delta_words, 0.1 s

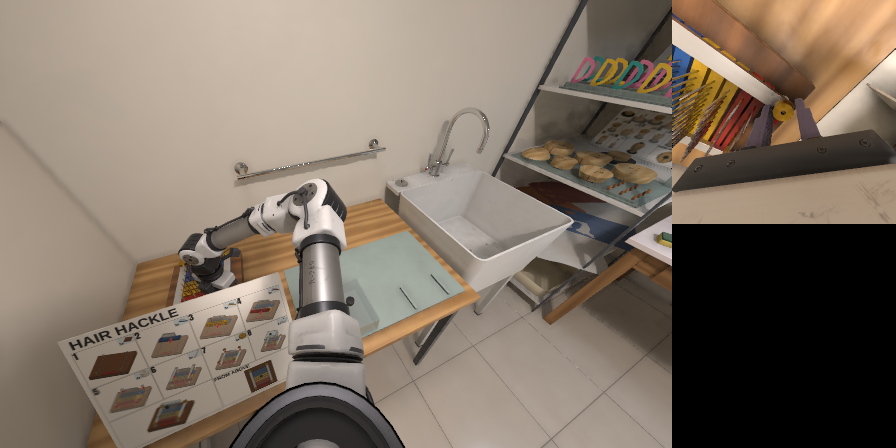R -354 651 386, 0 100 0, 94 0 -33, 31. Base. Camera 1474, 0 66 75, 100 0 0

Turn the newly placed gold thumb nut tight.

R ccw 31
